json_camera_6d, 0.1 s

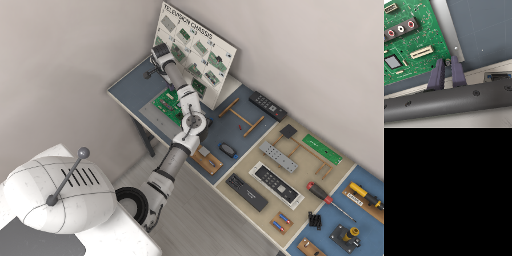R -98 -187 1556, 10 49 87, -60 -66 44, 14. Base. Camera 1282, -10 -48 -87
{"arm": {"position": [-0.098, -0.187, 1.556], "rotation": [-0.791, 0.568, -0.226, -0.603, -0.663, 0.444], "gripper": 0.014}, "base": [0.000, 0.000, 0.000]}

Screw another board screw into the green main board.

{"arm": {"position": [-0.098, -0.187, 1.556], "rotation": [-0.343, 0.836, -0.427, -0.933, -0.253, 0.255], "gripper": 0.014}, "base": [0.000, 0.000, 0.000]}
